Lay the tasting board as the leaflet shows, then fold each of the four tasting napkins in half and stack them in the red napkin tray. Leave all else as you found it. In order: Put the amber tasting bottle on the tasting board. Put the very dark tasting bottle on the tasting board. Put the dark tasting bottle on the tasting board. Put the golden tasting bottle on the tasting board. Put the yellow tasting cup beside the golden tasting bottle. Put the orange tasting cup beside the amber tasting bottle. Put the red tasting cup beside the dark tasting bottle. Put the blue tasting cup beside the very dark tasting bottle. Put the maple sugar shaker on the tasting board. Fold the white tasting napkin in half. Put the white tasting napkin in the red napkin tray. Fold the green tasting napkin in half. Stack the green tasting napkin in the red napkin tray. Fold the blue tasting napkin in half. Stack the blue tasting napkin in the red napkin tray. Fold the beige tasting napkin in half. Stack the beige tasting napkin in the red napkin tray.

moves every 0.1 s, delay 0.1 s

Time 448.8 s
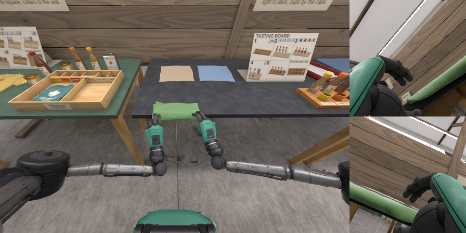C547 R525616351470545584501412547051t515514625i523579625m506580626r490540566l478539559e604574266 L476617349482530594500595469050t515486624i524421626m506420626r490460566l479461559e413583278 E500538

R500500518 L500499517
R500499516 L501499516e506497507
R501498513 L500498513
R500497510 L500497510
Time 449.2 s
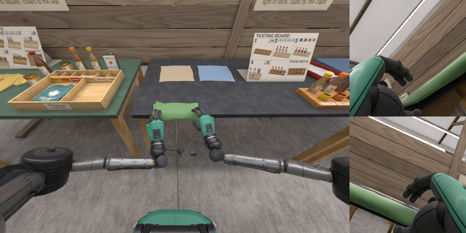C547 R525616358470545584501412547051t515514625i523579625m506580626r490540566l478539559e602574269 L476617356482530594500595469050t515486624i524421626m506420626r490460566l479461559e415582280 E500538

R500494505 L500495505
R500491501 L500492502
R500491500 L500491500
R500492499 L500491499
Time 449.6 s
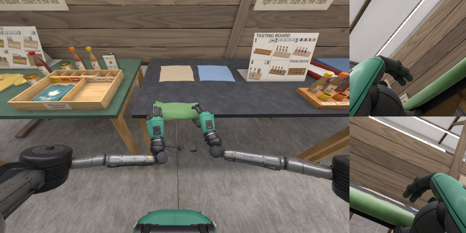C547 R525614360470545584501412547051t515514625i523579625m506580626r490540566l478539559e602574269 L476614358482531594500595469050t515486624i524421626m506420626r490460566l479461559e415581281 E500538

R500492499e503494501 L500492498
R500492499 L500493498
R500494499 L500494499
R500497498 L500496499
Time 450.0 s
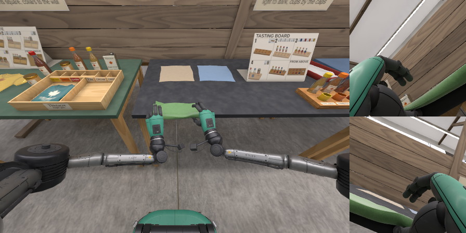C547 R525611360470545584501412547051t515514625i523579625m506580626r490540566l478539559e603572270 L477611358482531593500595469050t515486624i524421626m506420626r490460566l479461559e414580281 E500538

R500498499
L500499499
R500499500
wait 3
R500501499t500505500i500496500m500495500 L500501500t500496500i500505499m500505499
Ri500495500m500494500 Lt500495500m500506499
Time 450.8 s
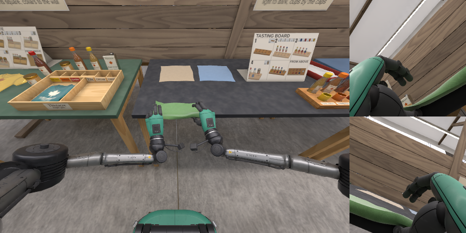C547 R525610359470545584501412547051t515514625i523579625m506580626r490540566l478539559e603571269 L476611358482531594500595469050t515486624i524421626m506420626r490460566l479461559e413579282 E500538

R500502499t500505500i500495500m500494500 L500502499t500495500i500505500m500506500
R500502499t500504500i500495500m500494500 L500502499t500496500i500504500m500505500
R500502499t500504500i500495500m500494500 L500502499t500496500i500504500m500505500
R500502499t500504500i500495500m500494500 L500502500i500505500m500505500
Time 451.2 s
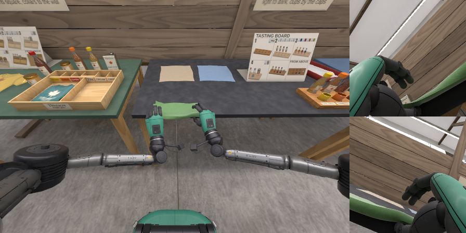C547 R525611359470545584501412547039t515520625i523573625m506572626r490540566l478539559e603572269 L476612357482531594500595469039t515481624i524427625m506427625r490460566l479461559e413580281 E500538

R500502499t500505500i500495500m500494500 L500502500t500496500i500504500m500505500
R500502499t500505500i500495500m500494500 L500502499t500496500i500504500m500505500
R500501499t500505500i500495500m500494500 Lt500496500i500504500m500505500
R500501498t500505500i500495500m500494500 L500502499t500496500i500504500m500505500
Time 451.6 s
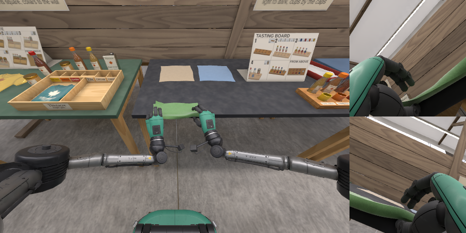C547 R525612359470545584501412547026t515525625i523567625m506565626r490540566l478539559e603572269 L476613357482531594500595469028t515476624i524432625m506434625r490460566l479461559e414580281 E500538

R500501498t500505500i500495500m500494500 L500502500t500496500i500504500m500505500
R500502499t500505500i500495500m500494500 L500502500t500496500i500504500m500505500
R500502499t500506500i500494500m500494500 L500501499t499496500i500504500m500505500
R499502499t500506500i500494500m500494500 L500502499t499496500i500504500m500505500
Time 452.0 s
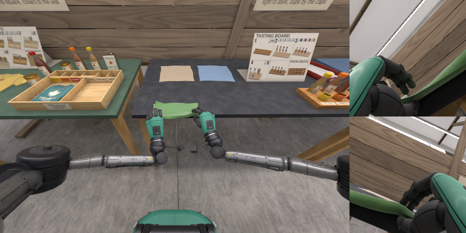C547 R525612358470545584501412547013t515531625i523561626m506557626r490540566l478539559e603572269 L476613357482531594500595469018t516472624i524437625m506440625r490460566l479461559e414581281 E500538

R500501499t500506500i500494500m500494499 L500502499t500495500i500504500m500505500
R500501499t500506500i500494500m500494499 L500502499t500495500i500505500m500505500
Rt500506499i500494499m500495499 Lt500495500i500505500m500505500
Rt500507499i500493498 Lt500495500i500505500m500505500
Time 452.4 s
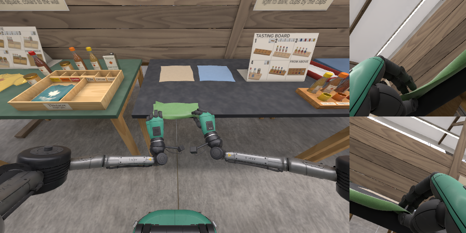C547 R525613358470545584501412547000t515537625i524554626m506550626r490540566l478539559e603573269 L477614357482531594500595469007t515466624i524442625m506446626r490460566l479461559e414581281 E500538

Ri500496499m500498499 Lt500495500i500505500m500505500
Rt501516495i498493498m499492496r500500498l501500499 Lt500495500i500505500m500504500
Rt502527489i496488495m499486492r500500497l501500497 Lt500494499i499506499m500504499
Rt504535483i494483492m498482489 Lt500492499
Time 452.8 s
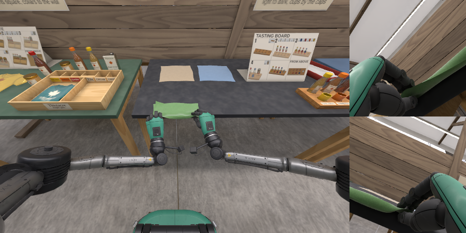C547 R525613358470545584501412547000t516538626i525552626m506551627r490540566l479539559e603573269 L476614357482531594500595469000t515463625i524448626m506450627r490460566l479461559e414581281 E500538

Rr500500497l501500497 Lt501490497m499506497r500500499
Rr500500497 Lt502478492i497509497m498511494r500500498l500500498
Ri493485493l500500498 Lt503468485i495515493m498517490r500500497
Rr499500497l500500498 Lt504465483i495517492m499518489r500500497l501500497
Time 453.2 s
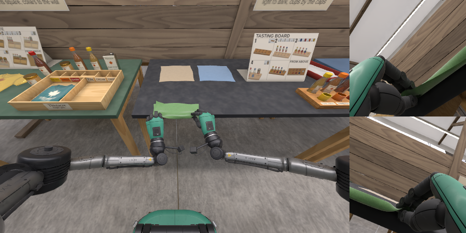C547 R525613358470545584501412547000t517540625i527550625m506548626r491540562l480539556e603573269 L476614357482531594500595469000t515462625i524449626m505451627r490460565l479461559e414581281 E500538

Rl500500498 Lm500516490r500500497
Rr500500497l500501498 Lr500500497l501499498
Ri496483492r500501497l500501498 Lr500500497l501499498
Lr500500497l500500498
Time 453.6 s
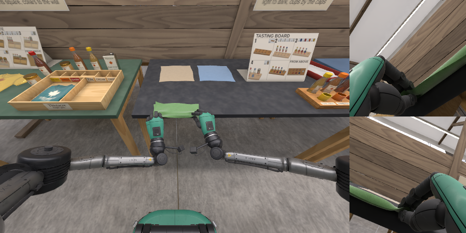C547 R525613358470545584501412547000t516540625i523551626m506548625r490540559l479539553e603573269 L477614357482531594500595469000t515460625i522449626m506452626r490460562l479460556e414581281 E500538

Rl500501499 Lr500500497l500500498
R500497500500499500500r500501499 L500496501l500500498
R499494500499499499500i497482492l500501499 L500492501498500501500r500499498l500499498
R499489500498500499500r500501499l500501499 L500488501496499501500e493491504
